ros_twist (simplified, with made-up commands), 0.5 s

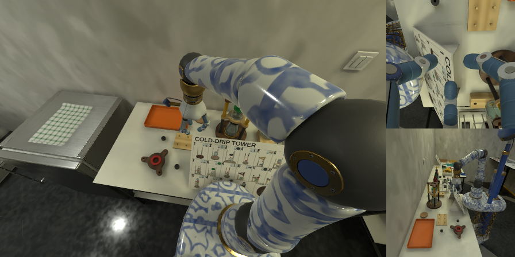R 355 212 319, 0 1 -100, 84 -55 -1, 38, tips 0 -27 147, 24 13 146, -23 14 146. Base. Head 8 53. Camera 13 161 774, 59 8 -80, 14 -99 0

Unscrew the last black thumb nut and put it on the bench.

twist: {linear: {x: 0.120, y: -0.189, z: 0.051}, angular: {x: 0.00, y: 0.01, z: -1.57}}
gripper: {position: 0.039}
thumb: {thumb_x: 0.000, thumb_y: 0.000, thumb_z: 0.000}
index: {index_x: 0.000, index_y: 0.000, index_z: 0.000}
middle: {middle_x: 0.000, middle_y: 0.000, middle_z: 0.000}
cmd_vel: {linear: {x: 0.000, y: 0.000}, angular: {z: 0.000}}
head: {pan: 0.00, tilt: 0.00}
